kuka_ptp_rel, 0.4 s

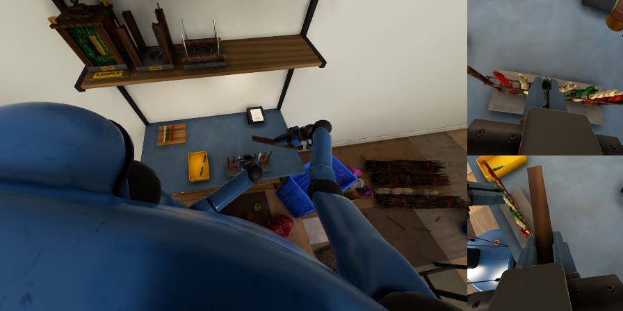R joints -7 40 49 45 -92 -93, 626 7 220, -13 69 -71, 98 18 0, 24. L joints -29 -5 101 -40 -75 65, 498 140 148, 60 38 -71, 54 -84 0, 10. Torso joints 830. Base. Camera 91 27 919, 45 20 -87, 41 -91 0

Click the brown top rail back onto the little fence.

R: GRIP(0.3)
L: PTP_REL {A1 -0.06, A2 0.00, A3 -0.11, A4 -0.22, A5 0.10, A6 0.18}
L: GRIP(25.3)
